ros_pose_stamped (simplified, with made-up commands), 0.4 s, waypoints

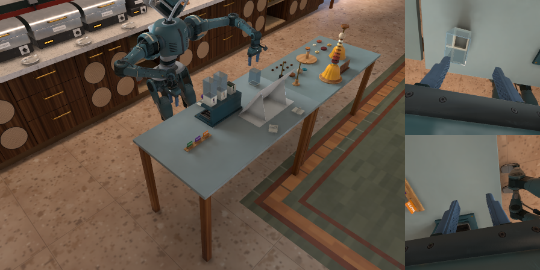R 389 -303 181, 1 0 -100, -100 1 -1, 48. L 463 431 215, 0 -1 -100, -3 -100 1, 77. Base. Camera 1735 -1332 1362, -55 52 -66, 70 71 -2
right_pose: {position: {x: 0.3888, y: -0.3032, z: 0.1805}, orientation: {x: -0.705, y: 0.710, z: -0.004, w: 0.004}}
right_gripper: {position: 0.0475}
left_pose: {position: {x: 0.4632, y: 0.4312, z: 0.2146}, orientation: {x: 1.000, y: -0.014, z: -0.001, w: 0.005}}
left_gripper: {position: 0.0767}
base: {forward: 0.0000, left: 0.0000, turn_left: 0.000}

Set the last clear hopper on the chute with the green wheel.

right_pose: {position: {x: 0.3888, y: -0.3033, z: 0.1803}, orientation: {x: -0.705, y: 0.710, z: -0.004, w: 0.004}}
left_pose: {position: {x: 0.4577, y: 0.4707, z: 0.1663}, orientation: {x: 1.000, y: -0.014, z: 0.000, w: 0.003}}
base: {forward: 0.0001, left: 0.0000, turn_left: 0.000}
